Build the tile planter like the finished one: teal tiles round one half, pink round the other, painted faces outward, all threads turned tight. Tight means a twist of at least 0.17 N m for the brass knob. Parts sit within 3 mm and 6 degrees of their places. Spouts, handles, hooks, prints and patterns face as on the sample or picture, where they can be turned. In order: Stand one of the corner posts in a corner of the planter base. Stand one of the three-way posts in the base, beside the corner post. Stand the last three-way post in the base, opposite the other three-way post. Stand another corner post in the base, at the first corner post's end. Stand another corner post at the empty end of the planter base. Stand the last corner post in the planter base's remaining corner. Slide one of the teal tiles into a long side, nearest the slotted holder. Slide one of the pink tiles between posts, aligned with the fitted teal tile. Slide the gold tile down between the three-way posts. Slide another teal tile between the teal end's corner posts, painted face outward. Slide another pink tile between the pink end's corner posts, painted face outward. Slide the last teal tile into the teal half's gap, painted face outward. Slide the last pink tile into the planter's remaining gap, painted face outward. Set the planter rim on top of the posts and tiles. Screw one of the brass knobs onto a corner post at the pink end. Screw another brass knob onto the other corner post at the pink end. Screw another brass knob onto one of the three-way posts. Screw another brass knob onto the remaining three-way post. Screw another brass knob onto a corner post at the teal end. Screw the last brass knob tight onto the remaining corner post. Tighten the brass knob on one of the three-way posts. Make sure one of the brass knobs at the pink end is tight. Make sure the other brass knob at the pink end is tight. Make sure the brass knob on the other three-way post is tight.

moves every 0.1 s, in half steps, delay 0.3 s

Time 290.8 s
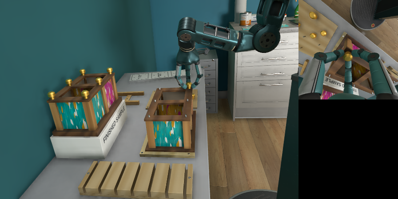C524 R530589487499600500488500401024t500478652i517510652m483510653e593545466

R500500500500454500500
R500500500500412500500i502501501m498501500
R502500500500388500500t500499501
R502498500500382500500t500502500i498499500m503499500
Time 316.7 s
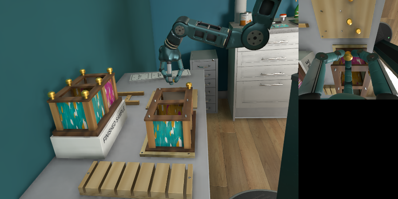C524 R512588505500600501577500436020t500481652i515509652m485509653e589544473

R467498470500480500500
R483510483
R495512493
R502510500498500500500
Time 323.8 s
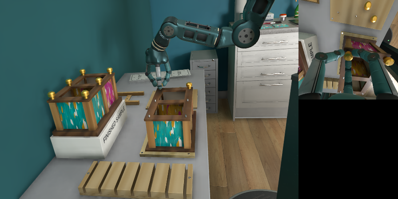C524 R500588493500600499583500444023t500480653i517510653m483510652e579541471

R498498502500618500500t500508497i491495496m510494496
R500498502500618500500t500503499i497498499m503498499
R500498502500602500500t500499500i501500500m499500500
R500498502500524498500t500498500m499501500
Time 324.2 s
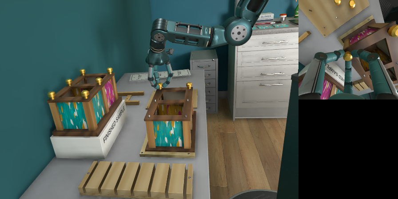C524 R500588493500600499519499402020t500480651i515509651m484509651e569536469

R500500502500440498500t500498500i501501500m498501500
R502500500500392498500t500498500i501500499m498501499
R504500501500384500500
R502500500500384500500
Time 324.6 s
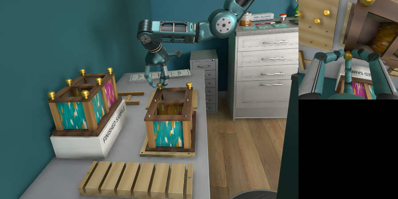C524 R500588493499600500461500408023t500479652i517510652m483510652e559530470

R500500500500382500500t500501501i499500501m500500501
R500500500500382500500t500503500i498499501m502499501
R500500502500398502500t500504500m502499501
R502500502500476502500t500501500i499500500m501500500
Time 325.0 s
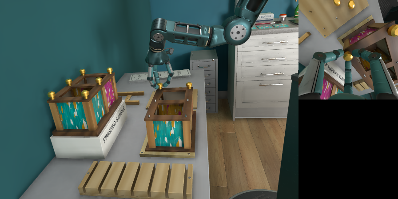C524 R500588493501600500538499407026t500477652i518510651m482511651e572538470

R502500500500560500500t500506497i491495495m507496496
R500500498500606500500t500511495i485491492m514492492
R498500500500616500500t500513494i485491491m515491491
R498500500500618500500t500514493i485491491m515491491
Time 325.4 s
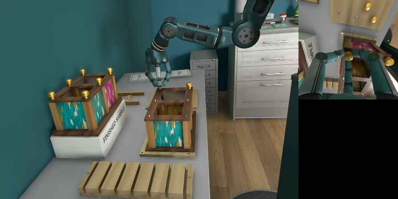C524 R500588493500600500583500444024t500480652i517510653m482510652e579541471

R498498502502618500500t500510496i488493494m512493494
R498498502502618500500t500503499i496498499m504498499
R498498502500610498500t500499500i501500500m499500500
R500498502500572498500t500498500i501501500m499501500
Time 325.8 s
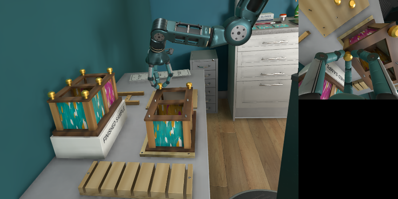C524 R500588493500600499520499402019t500481651i515508651m484509651e569537470

Rt500498500i501501500m498501500
Rt500498500
Rt500499500i500500499
R500500500498492500500i500500499
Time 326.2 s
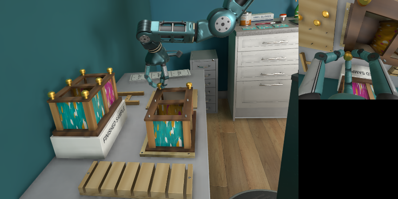C524 R500588493500600500450500413023t500479652i517510652m483510651e557529471

R500500500498454500500
R500502500500412500500
R502502500500388500500
R502500500500384500500
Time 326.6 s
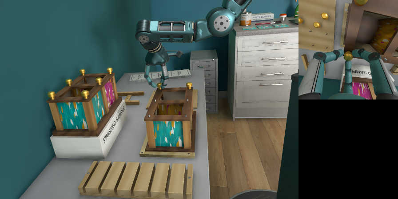C524 R500588493500600500450500413026t500478652i517510651m482511651e557528471

R502498500500384500500
R502500500500382502500t500501501i500500501m500500501
R502502500500384502500t500503501i498499502m502499501
R500500502502398502500t500504500i498499501m503498501
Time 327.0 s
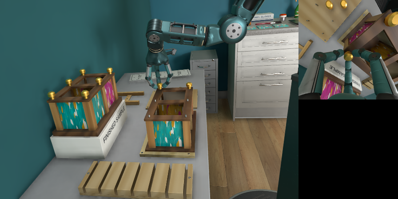C524 R500588493501600499518499402026t500478652i518510651m482511651e568536470

R500500502502476500500t500503499i497498499m503498499
R502500500500560500500t500507496i491495495m509495495
R500500498500608500500t500510495i488493493m513492492
R500500500500618500500t500508496i492495495m510494494
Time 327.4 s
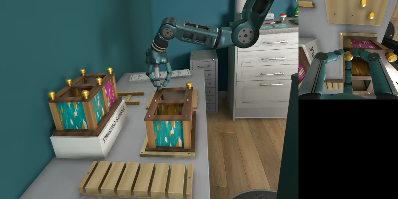C524 R500588493500600500583500444024t500480653i517510653m483510653e579541471

R500498500500618500500t500510495i489494494m512493493
R500498500500616500500t500508496i491495495m510494495
R500498500500618500500t500503499i497498499m503498499
R500498502500602498500t500499500i501500500m499500500
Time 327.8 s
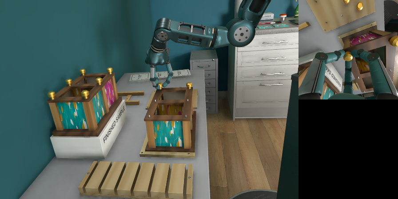C524 R500589493500600499539499408020t500481652i515509651m484509651e573538470

R500498502500526498500t500498500i501501500
R500498500500440500500t500498500i502501500m499501500
R502500498500392500500t500498500m498501500
R502500500500382500500
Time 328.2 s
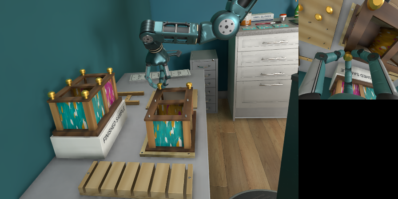C524 R500588493500600499461499408022t500480652i516509652m483510652e559530471

R502500500500382500500t500499500i501501500
R502500502500384502500t500501501i499500501m501499501
R500500502500382502500t500503501i498499501m503498501
R500500502502398502500t500504501
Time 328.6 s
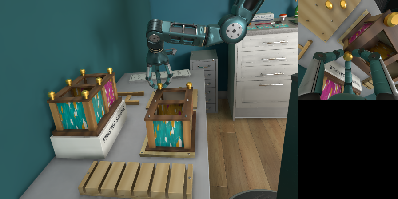C524 R500588493501600499519499402026t500478652i518510652m482511652e569536470

R500500502502476502500t500503499i497498499m503498499
R502500500500560500500t500506497i491495496m508495496
R500500498500606498500t500508495i489493494m512493493
R500500500500618500500t500507497i493496496m509495495
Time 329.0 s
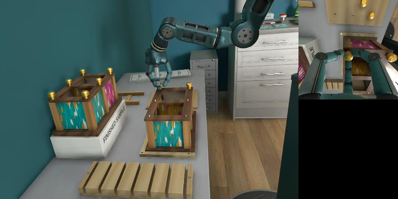C524 R500588493500600500583499445023t500480653i518510653m483510653e579541471

R500500500500618500500i493496496
R500498500500618500500t500506498i494496497m507496497
R500498500502616500500t500502499i498499499m503498499
R500498502502602498500t500499500i501500500m499500500
